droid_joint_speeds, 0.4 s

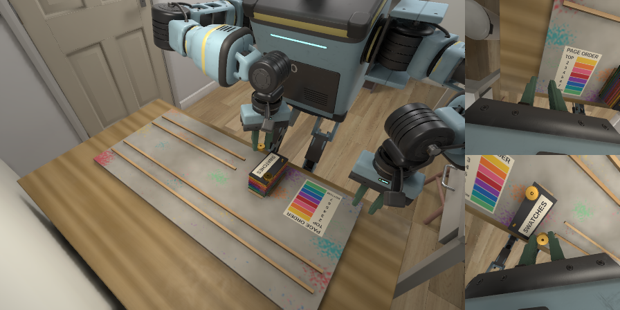R joints 126 5 -96 98 -83 85 -134, 417 52 117, 1 -2 -100, 73 -69 2, 23. L joints 117 69 -89 120 90 -90 50, 431 332 104, 1 -1 -100, -2 -100 1, 24. Torso joints 396. Base. Camera 833 277 561, -55 -43 -72, -60 80 -2

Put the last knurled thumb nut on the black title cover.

[-0.10, -0.48, 0.02, -0.42, -0.07, 0.00, -0.90, 0.83, 0.00, 0.00, 0.00, 0.00, 0.00, 0.00, 0.00, 0.78, 0.000, 0.000, 0.000, 0.000]
